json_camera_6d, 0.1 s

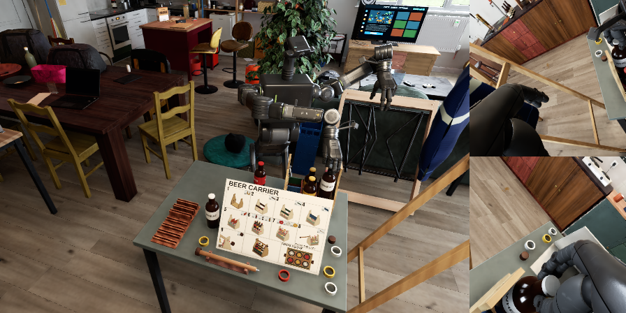R 420 55 1190, -2 81 59, 0 59 -81, 19, tips 16 29 124, 25 61 125, 6 63 125, -10 43 56, -22 41 51. L 663 -250 1273, -1 81 59, -6 -59 81, 96, tips 15 12 123, 24 -105 124, 6 -106 125, -10 -40 66, -21 -39 60. Base. Camera 993, 1 -81 -59
{"right": {"position": [0.420, 0.055, 1.190], "rotation": [1.000, 0.012, 0.009, 0.000, 0.586, -0.810], "gripper": 0.019, "thumb": [0.016, 0.029, 0.124], "index": [0.025, 0.061, 0.125], "middle": [0.006, 0.063, 0.125], "ring": [-0.010, 0.043, 0.056], "little": [-0.022, 0.041, 0.051]}, "left": {"position": [0.663, -0.250, 1.273], "rotation": [-0.998, 0.025, -0.055, -0.059, -0.585, 0.809], "gripper": 0.096, "thumb": [0.015, 0.012, 0.123], "index": [0.024, -0.105, 0.124], "middle": [0.006, -0.106, 0.125], "ring": [-0.010, -0.040, 0.066], "little": [-0.021, -0.039, 0.060]}, "base": [0.000, 0.000, 0.000]}

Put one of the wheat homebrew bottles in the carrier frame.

{"right": {"position": [0.419, 0.065, 1.198], "rotation": [1.000, 0.012, 0.008, -0.001, 0.586, -0.810], "gripper": 0.004, "thumb": [0.018, 0.048, 0.118], "index": [0.022, 0.051, 0.122], "middle": [0.006, 0.054, 0.122], "ring": [-0.010, 0.043, 0.056], "little": [-0.021, 0.041, 0.051]}, "left": {"position": [0.662, -0.251, 1.273], "rotation": [-0.998, 0.026, -0.054, -0.059, -0.584, 0.809], "gripper": 0.096, "thumb": [0.015, 0.012, 0.123], "index": [0.023, -0.106, 0.124], "middle": [0.006, -0.106, 0.125], "ring": [-0.010, -0.041, 0.066], "little": [-0.021, -0.039, 0.059]}, "base": [0.000, 0.000, 0.000]}
